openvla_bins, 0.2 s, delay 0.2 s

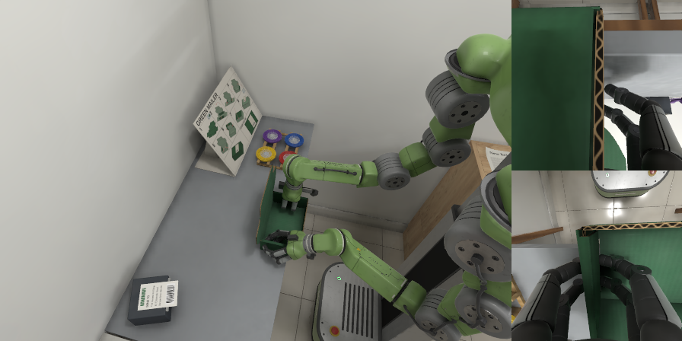R 135 129 1197, 0 55 83, -26 81 -53, 2, tips 19 -10 146, 18 8 143, -18 9 143, -18 -9 146. L 48 266 1059, -79 20 58, -28 73 -62, 21, tips 18 18 144, 18 -18 144, -18 -10 146, -18 12 145. Base. Camera 1016, -1 -64 -77

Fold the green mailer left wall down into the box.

127 119 118 124 126 127 15 128 126 128 128 129 129 128 129 128 128 127 129 129 126 127 124 149 113 53 128 129 128 128 128 128 128 124 128 128 129 128 128 128 128
